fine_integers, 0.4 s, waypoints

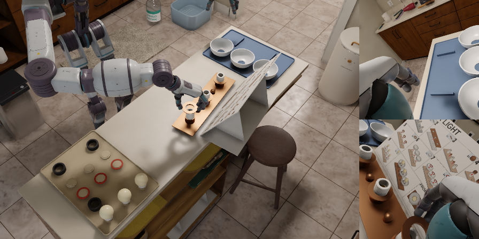R 783 86 128, -1 0 -100, 56 83 -1, 60, tips 21 18 153, 34 98 154, 9 99 155. L 382 613 194, 0 0 -100, -70 -71 0, 119, tips 22 14 152, 34 -130 153, 9 -130 155. Camera 1557 -551 1267, -50 38 -78, 60 80 0
78291,8583,12795,-9164,-29922,86,6006,2109,1772,15310,3413,9770,15431,861,9866,15454,38192,61326,19350,29039,-11941,80,11900,2187,1351,15159,3390,-13011,15344,871,-12977,15479

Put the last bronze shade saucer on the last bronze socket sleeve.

78298,9169,12109,-9177,-29951,-25,4515,2264,3270,15139,3362,9072,15349,829,9045,15319,38188,61203,19407,29039,-11951,93,11900,2181,1359,15155,3312,-12960,15334,867,-12994,15477
